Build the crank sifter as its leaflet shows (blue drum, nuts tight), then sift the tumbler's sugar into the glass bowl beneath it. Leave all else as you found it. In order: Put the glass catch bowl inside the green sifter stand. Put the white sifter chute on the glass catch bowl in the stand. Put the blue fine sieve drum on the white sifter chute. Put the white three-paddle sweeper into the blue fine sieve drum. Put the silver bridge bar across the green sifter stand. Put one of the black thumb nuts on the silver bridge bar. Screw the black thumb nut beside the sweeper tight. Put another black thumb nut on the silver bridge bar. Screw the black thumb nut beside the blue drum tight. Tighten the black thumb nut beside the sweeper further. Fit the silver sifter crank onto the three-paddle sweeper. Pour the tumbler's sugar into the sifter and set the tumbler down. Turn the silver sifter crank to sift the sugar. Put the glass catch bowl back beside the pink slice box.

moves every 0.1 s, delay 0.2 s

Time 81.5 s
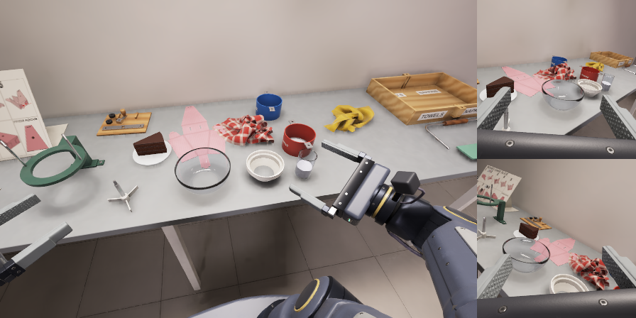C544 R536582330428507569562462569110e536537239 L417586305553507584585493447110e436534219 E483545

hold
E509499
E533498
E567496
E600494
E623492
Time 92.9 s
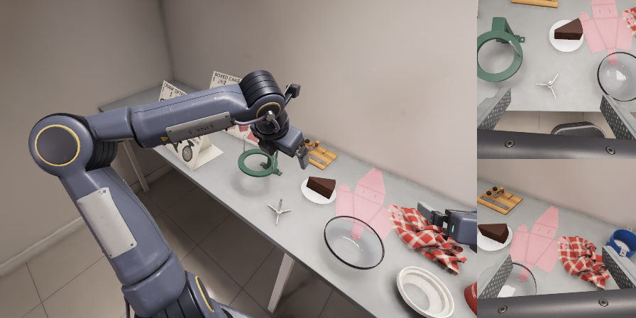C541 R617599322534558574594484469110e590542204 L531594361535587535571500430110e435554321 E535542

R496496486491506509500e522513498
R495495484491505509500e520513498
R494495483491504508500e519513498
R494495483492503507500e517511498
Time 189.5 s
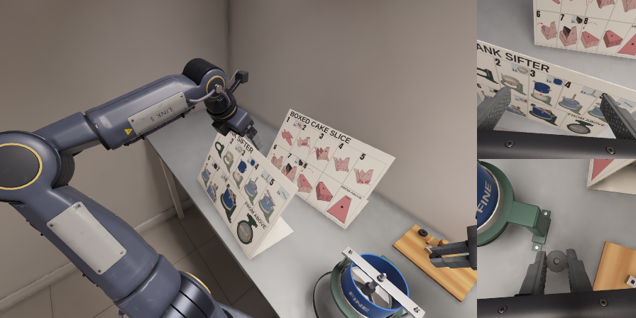C541 R618632309460588526553499585023e639609221 L504593380535587535571500430110e424554309 E535542

R469474465500487501500
R469475466499488500500e496482484
R469476465499488500500e494477482
R468478464500487501500
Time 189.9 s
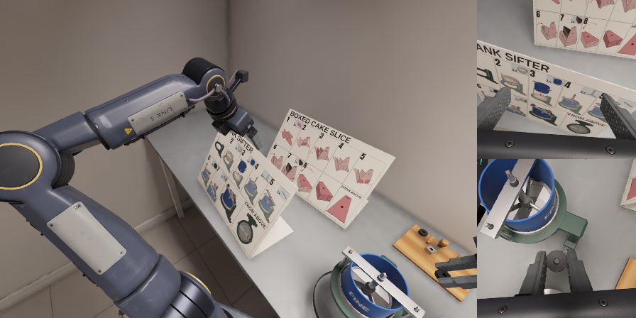C541 R606622295456588518537500593023e638603213 L504593380535587536571500429110e424554309 E535542

R470481466500488501500
R482489479500493501500
R493496492
R498499499
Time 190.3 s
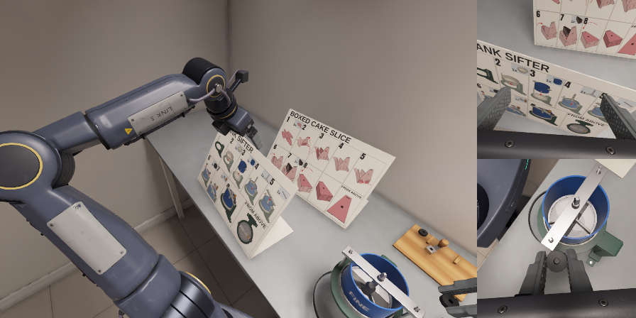C541 R595614282454588511523499597023e636598207 L504593380535587536571500430110e425554309 E535542

R499499500
R497500500
R488507502
R479515505
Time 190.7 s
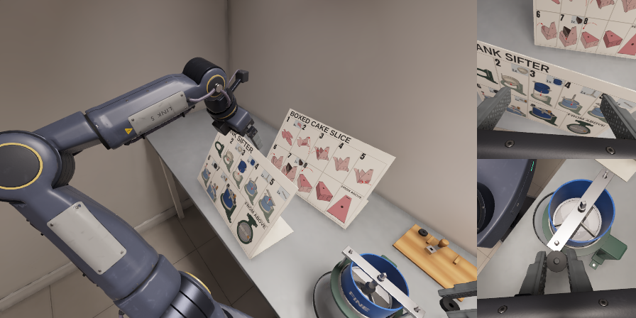C541 R594614282453588511522500597023e636598207 L504593380535587536571500429110e425554309 E535542

R482515504
R491510502500500500500
R497505500
hold
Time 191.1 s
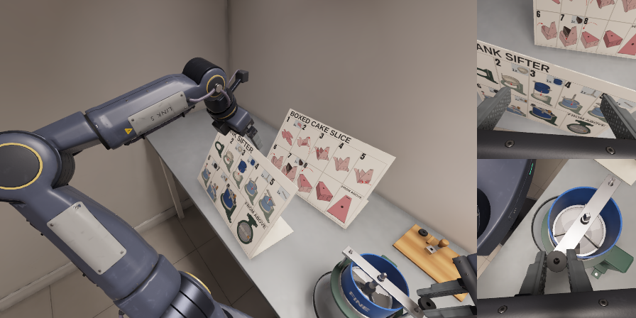C541 R588620284454588511522500598023e637599209 L504593380535587536571500430110e425554309 E535542

hold
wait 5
R499501498
R500503498
R500504498
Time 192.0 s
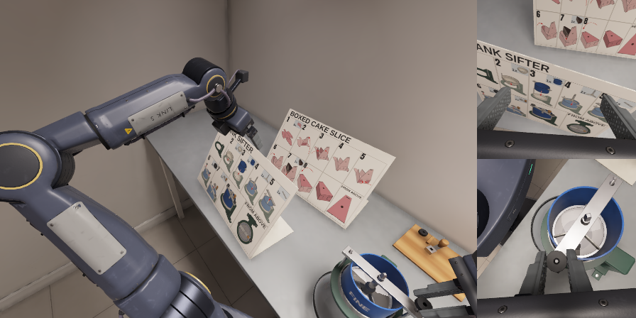C541 R587621283453588510522500598023e637600209 L504593380535587536571500430110e425554309 E535542

R500505499
R499505499
R499505499
R500505499
